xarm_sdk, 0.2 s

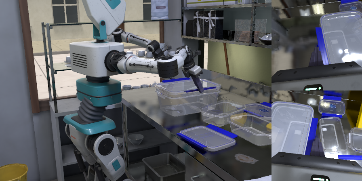R 461 -410 161, 50 -7 -86, -22 -97 -5, 0. L 540 -102 160, 47 -19 -87, -28 -96 6, 0. Camera -808 -1502 592, 58 78 -25, 80 -60 -3
right.set_servo_cartesian([461.3, -409.5, 160.9, -176.4, -30.1, -14.7])
right.set_gripper_position(0)
left.set_servo_cartesian([540.0, -102.1, 160.4, 176.2, -29.9, -14.1])
left.set_gripper_position(0)

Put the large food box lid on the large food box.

right.set_servo_cartesian([460.6, -408.1, 150.3, -175.8, -30.1, -14.2])
left.set_servo_cartesian([538.1, -105.1, 149.9, 175.8, -29.9, -14.3])
